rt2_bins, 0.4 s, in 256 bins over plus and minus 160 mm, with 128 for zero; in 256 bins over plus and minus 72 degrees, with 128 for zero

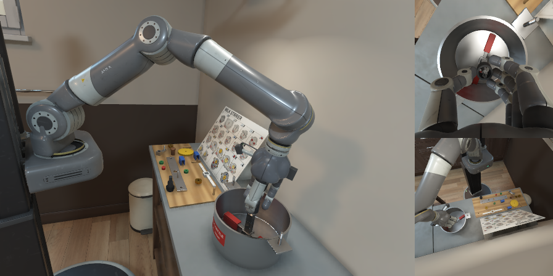R 475 -465 140, -3 17 -99, 93 38 4, 31, tips 0 -26 176, 30 19 176, 0 28 179, -30 18 177. Camera 24 -788 525, 58 73 -36, 80 -59 9

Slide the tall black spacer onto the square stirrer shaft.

0 127 128 116 128 128 128 228 128 128 128 128 128 128 128 128 128 128 128 128
